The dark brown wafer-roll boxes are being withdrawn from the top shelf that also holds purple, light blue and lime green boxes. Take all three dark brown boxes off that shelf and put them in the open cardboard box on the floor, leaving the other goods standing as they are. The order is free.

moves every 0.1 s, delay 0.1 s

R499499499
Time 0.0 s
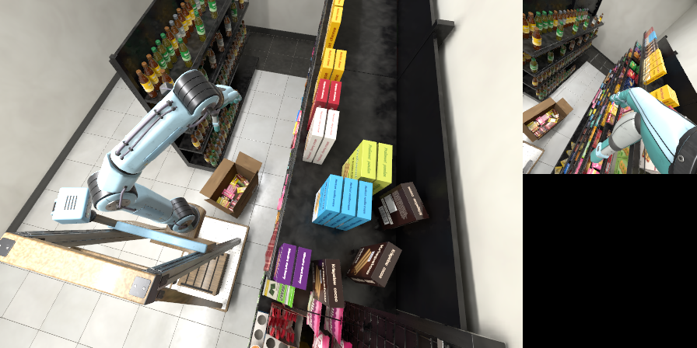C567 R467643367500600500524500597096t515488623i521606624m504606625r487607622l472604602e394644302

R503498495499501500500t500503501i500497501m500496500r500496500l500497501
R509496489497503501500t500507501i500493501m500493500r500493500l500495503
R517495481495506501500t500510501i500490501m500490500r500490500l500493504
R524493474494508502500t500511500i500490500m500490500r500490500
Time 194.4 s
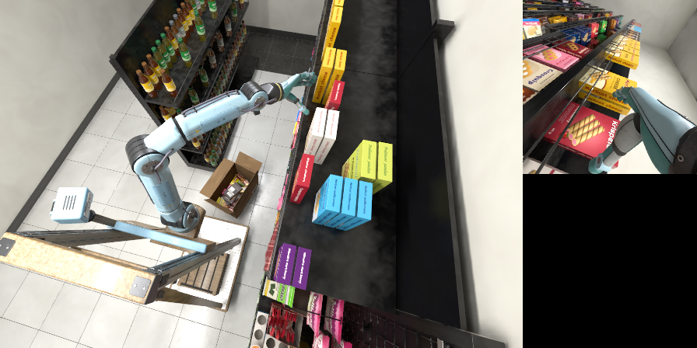C567 R542659398591538483518498598096t515477617i521617618m504617619r487618615l472612597e413645329

R481496484508484511500
R481496478510482512500
R481496471511482512500
R481496462511483512500
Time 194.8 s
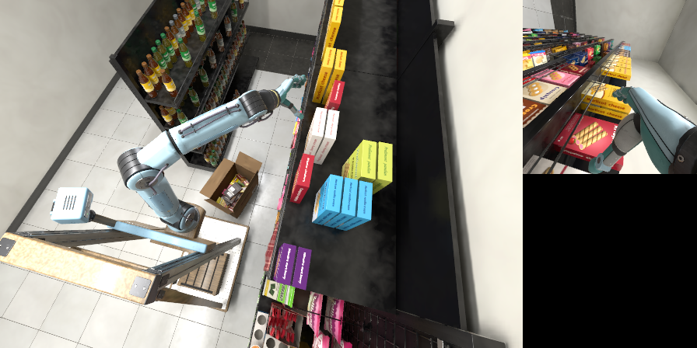C567 R535659394586551504500491600096t515477617i521617618m504617619r487618615l472612597e411643317

R482495451511484513500
R482494442510486513500
R482495437507489513500
R482495434503493513500
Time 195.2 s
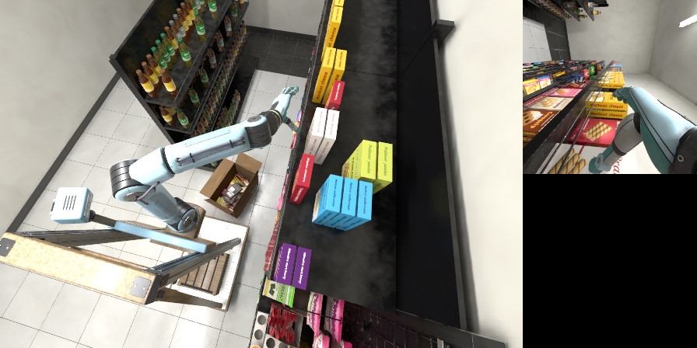C567 R528659378575561526485478596096t515477617i521617618m504617619r487618615l472612597e408643308

R481495435499499513500e489501476
R481494435496504512500
R483493437492509509500
R488494439488513506500
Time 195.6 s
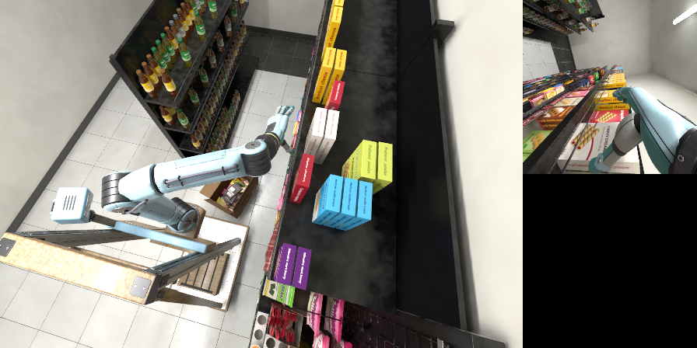C567 R522657356565571527487476596096t515477617i521617618m504617619r487618615l472612597e404643299

R492495445486516502500
R495496451486518498500
R496498457488517493500
R497500463490516490500
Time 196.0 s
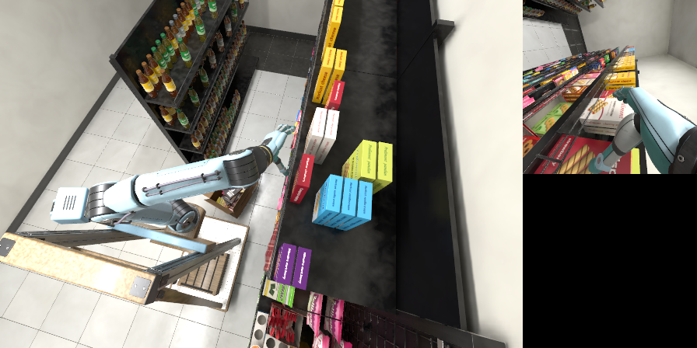C567 R519656336567574503506491599096t515477617i521617618m504617619r487618615l472612597e397644293

R498501469493513488500
R498502476495510488500e473503500
R498502482496507489500e476501512
R499502487497505491500e480500520
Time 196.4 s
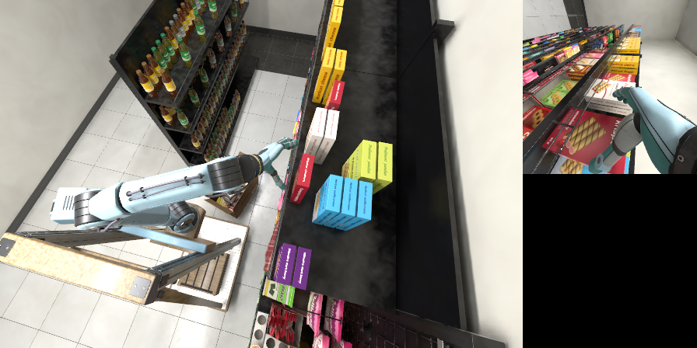C567 R519656324576564486520497598096t515477617i521617618m504617619r487618615l472612597e388645288

R499501492e488500515
hold
hold
hold
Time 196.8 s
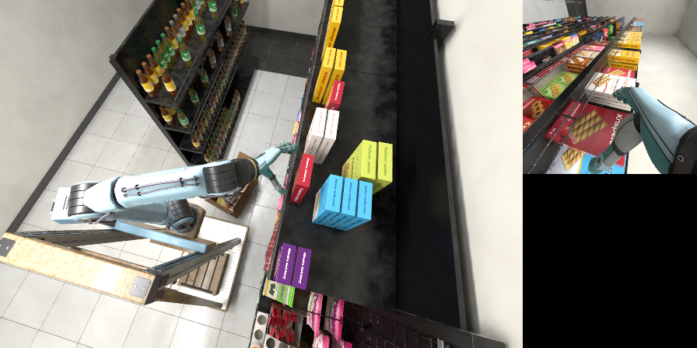C567 R519657321579559482523498597096t515477617i521617618m504617619r487618615l472612596e382645294

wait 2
R506501498t500498499i500502499m500502499r500502499l500504497
R512502495t498497498i500504498m500504498r500504498
R519504493t499497498i500503498m500503498l500504496
R521504493t500498498i500502498
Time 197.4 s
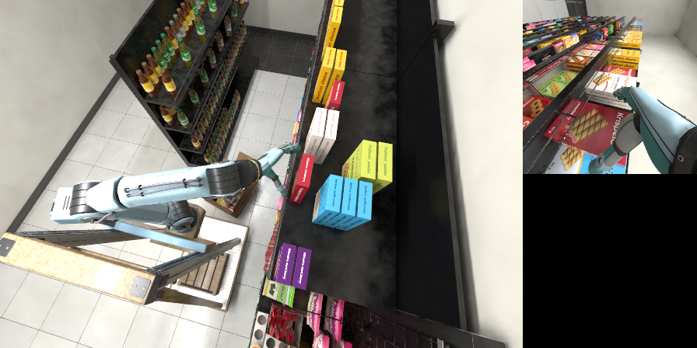C567 R522657321579559482523498597096t514474615i521619616m504620617r487620613l472616593e384645294

R520504494t501499499
R516504495499499499500
R511502496
R506500497
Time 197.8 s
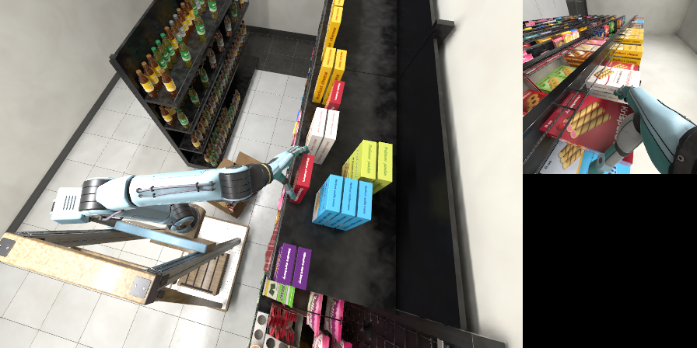C567 R529659319579559482523499597096t515473614i521620615m504621617r487621613l472617592e390644296

R502499499500500500500
hold
hold
R499500499t500502501i500498501m500498501r500497502
Rt500505504i500495504m500494504r500494504l500497503
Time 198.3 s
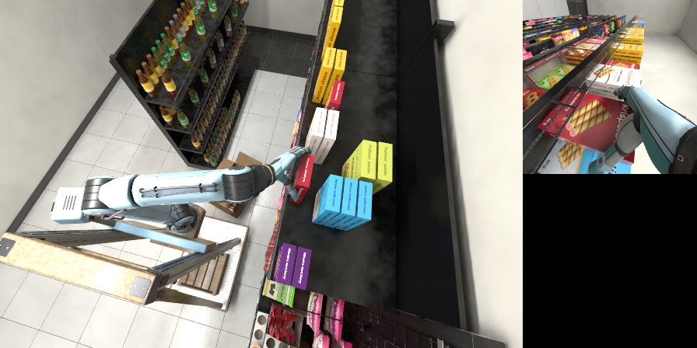C567 R530659318579559483522499597096t515473614i521620615m504621617r487621613l472617592e392644296

Rt500505503r500494504
Ri500495503m500495503r500494504l500497503
Rt500502501i500494504m500495503r500494503l500496503
Ri500494503m500495503r500494503l501500500
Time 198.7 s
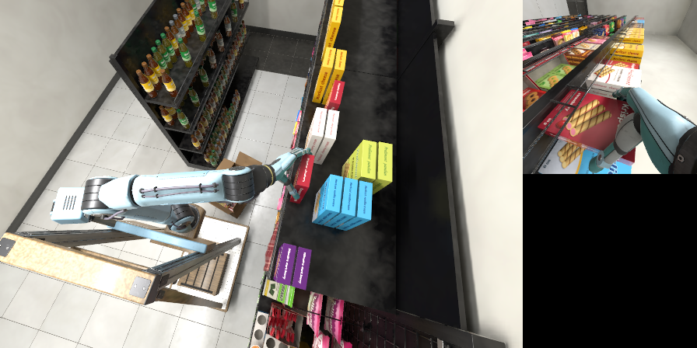C567 R530659318579559482523499597096t515478617i521615619m504615620r487615617l472615594e392644296

Rt500502501i500494503m500495503r500495503l500501499
Rt500503502i500494503m500495503r500496502
Rt500503502m500495502r500495501
Rt500504502i500496502m500495501r500495501
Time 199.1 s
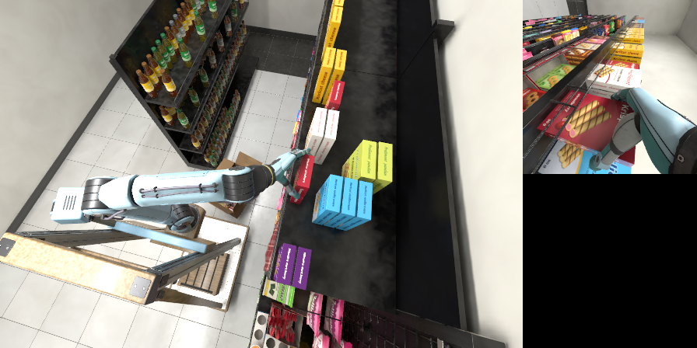C567 R530659318579559482523499597096t515481619i521608623m504608624r487608621l472615594e392644296

Rt500501500i501500500m500495500r500496500
R499499500i500501500m500495500r500494500
Rm500495500r500501500
Rm500495500r500502500
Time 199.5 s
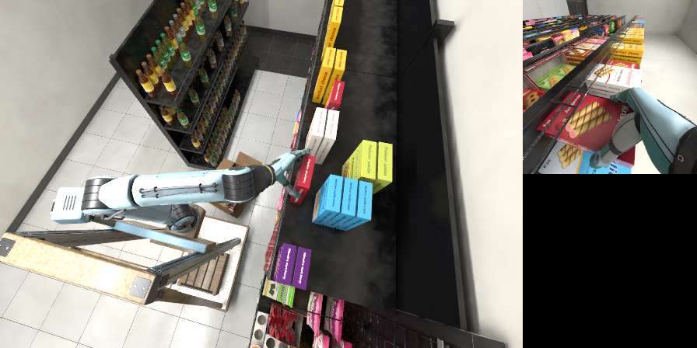C567 R530659318579559482523499597096t515482620i521606624m504602625r487602621l472615594e392644296

Ri500499500m500499500r500499500
Rt500507502i500495501m500499500r500499500
Rt500513504i500492503m500498501r500498500
Rt500515504i500492502m500495500r500497501
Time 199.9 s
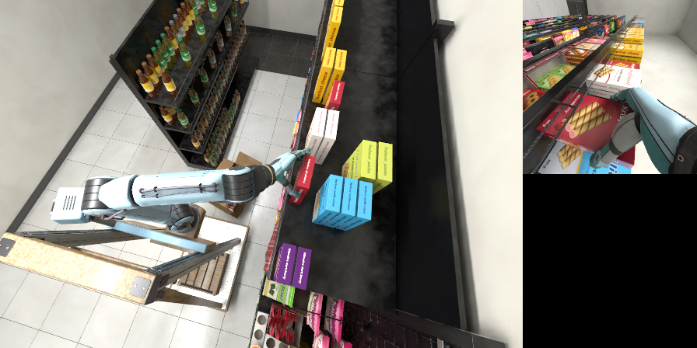C567 R530659318579559482523499597096t515484620i521604624m504601625r487602621l472615594e392644296

Rt500512503i500493502m500493500
Rt500512503i500491502m500491500r500496501
Rt499512503i500491503
hold
hold
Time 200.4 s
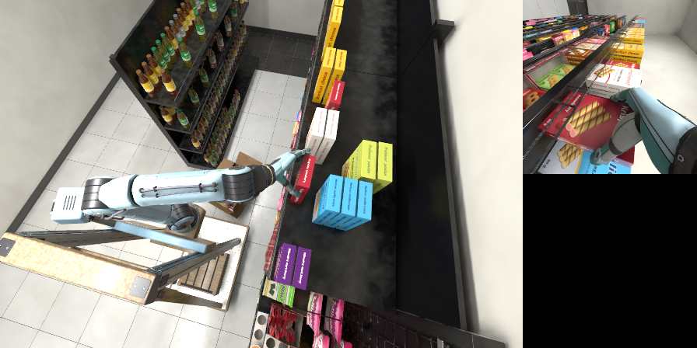C567 R530659318579559482523499597096t515486621i521604625m504601625r487602622l472615594e392644297

R499492499
R499483499
R499472499
R497463500
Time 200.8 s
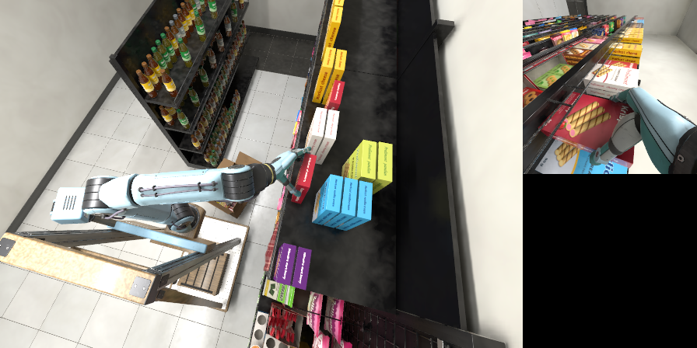C567 R530656318579559482523499597096t516485621i521604625m504601625r487601622l472615594e392644297

R493455502
R487451505t497512503
R477459514
R470471525500499499500
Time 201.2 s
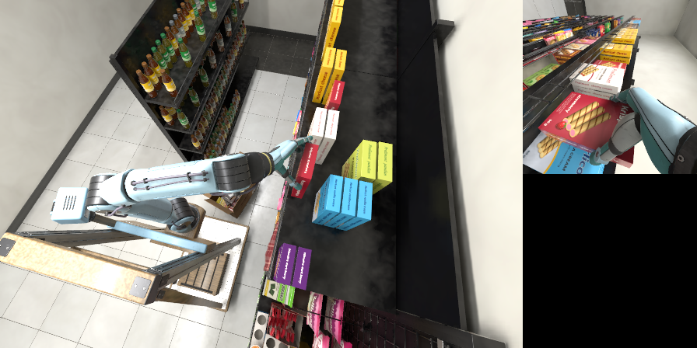C567 R527641319579559482523499597096t516485621i521604625m504601625r487601622l472615594e394643298

R473485539
R483493549500498499500
R495499556
R502500558500498500500
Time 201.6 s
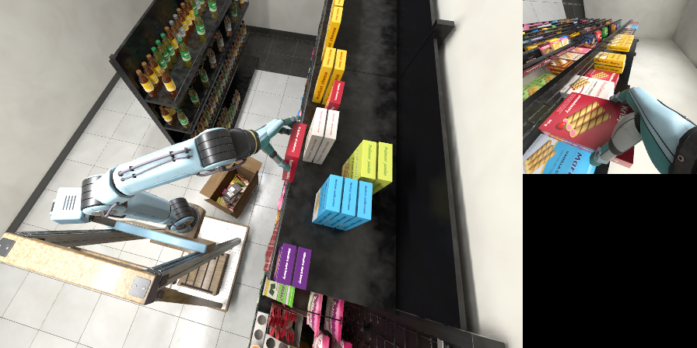C567 R520636333580558484521499598096t515485621i521604625m504601625r487601622l472615594e390644298

R506500558
R509499557t496512502i499491502r501497501
R511500557500499499500
R512499556
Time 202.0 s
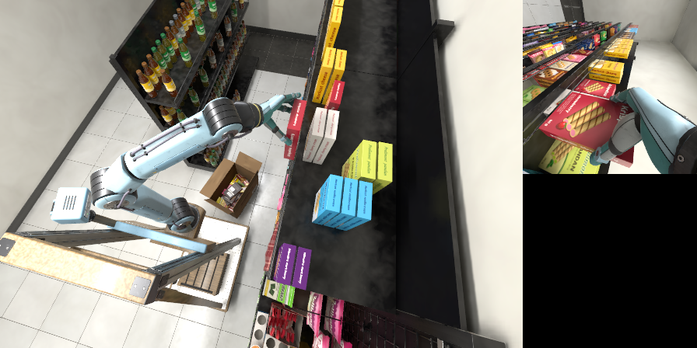C567 R522636353580558484520499598096t515485622i521605624m504602625r488602622l472615594e396643302

R512499556
R513499556
R514499556
R516500555
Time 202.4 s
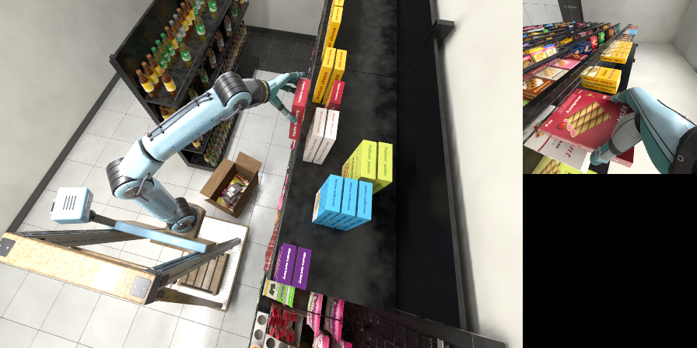C567 R527636373580558485519499598096t515486622i521605624m504602625r488602622l472615594e405643310

R519500553t496510502i499490503m502491501
R522500550
R526501541
R528502530
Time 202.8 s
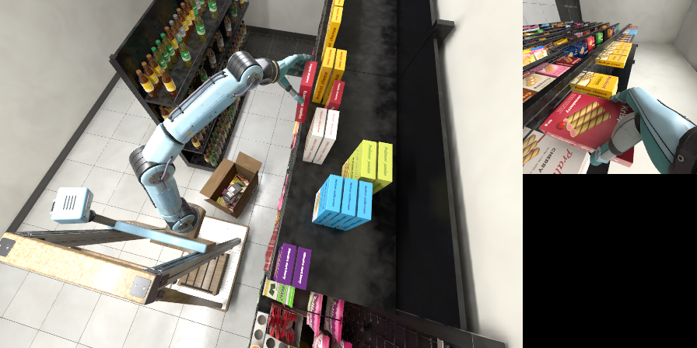C567 R534636392580558485519499598096t515485622i521605625m504602626r488602622l472615594e418645321

R528503516
R523502506
R514501501
hold
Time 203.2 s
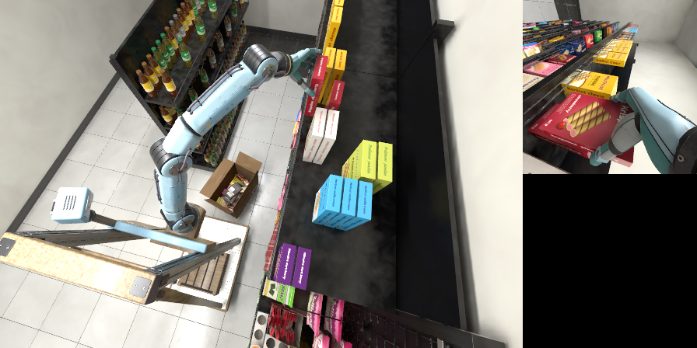C567 R544638398580558485519499598096t515485622i521605625m504602626r488602622l472615594e429649330

hold
hold
hold
R503501498
R507505496500501501500
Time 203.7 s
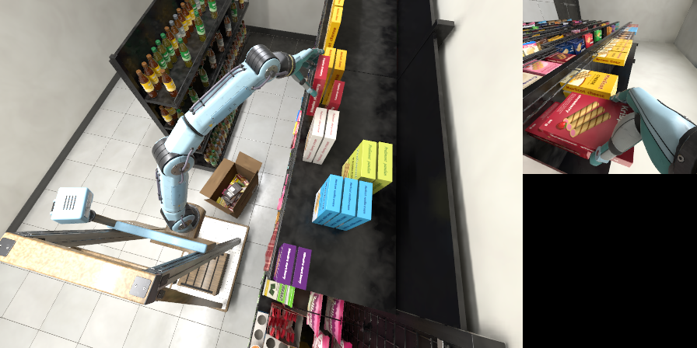C567 R545638398580558485519499598096t515485622i521605625m504602626r488602622l472615594e430649330

R510510496
R509515496500502501500
R507520497
R505524497500501501500t497510502i499489503m501490500r500496501
